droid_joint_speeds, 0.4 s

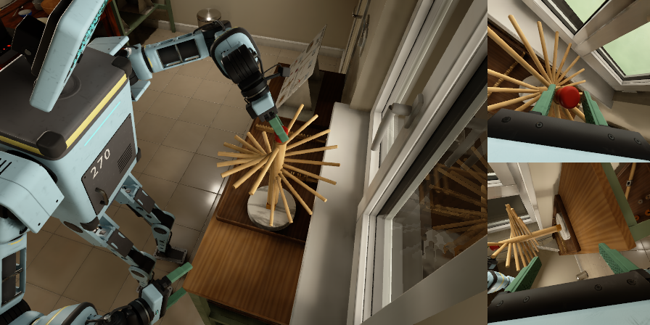R joints 4 41 4 115 -83 60 31, 404 -249 958, 42 83 -37, -17 -33 -93, 110. L joints 114 32 -78 95 73 -81 87, 583 112 1233, 60 -17 -78, 26 -88 39, 50. Torso joints 496. Base. Camera 642 -460 1815, -17 60 -78, 96 27 -1

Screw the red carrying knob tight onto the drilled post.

[0.01, 0.01, 0.01, 0.02, 0.00, 0.00, 0.01, 0.00, 0.07, -0.29, 0.08, -0.60, 0.43, -0.47, 1.15, 0.55, -0.005, 0.000, 0.000, 0.000]
